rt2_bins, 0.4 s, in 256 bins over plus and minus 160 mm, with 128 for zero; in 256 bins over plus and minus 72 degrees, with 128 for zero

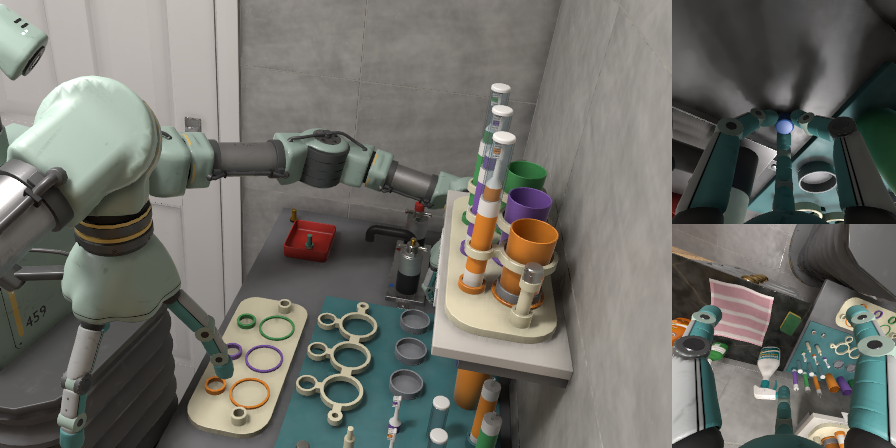R 360 -162 396, 0 0 -100, 0 100 0, 142, tips 0 -82 147, 71 41 147, -71 41 147. L 541 568 16, 0 0 -100, 95 -31 0, 17, tips 0 17 146, 14 -8 146, -14 -8 146. Base. Camera 669 -507 841, -28 80 -53, 93 37 7

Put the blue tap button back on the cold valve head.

0 128 128 128 128 128 128 0 128 128 128 128 128 128 128 128 128 127 128 164 128 128 128 253 128 128 128 128 128 128 128 128 128 128 128 128
